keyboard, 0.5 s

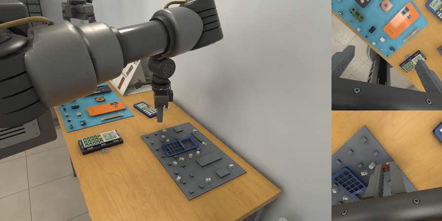R 1 464 732, 1 100 0, -10 0 100, 13. L -312 212 878, 0 100 0, 89 0 -45, 110. Base. Camera 1384, 3 51 86, 100 -5 0

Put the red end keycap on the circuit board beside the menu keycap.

R> a132 f4 s66 q14 x3
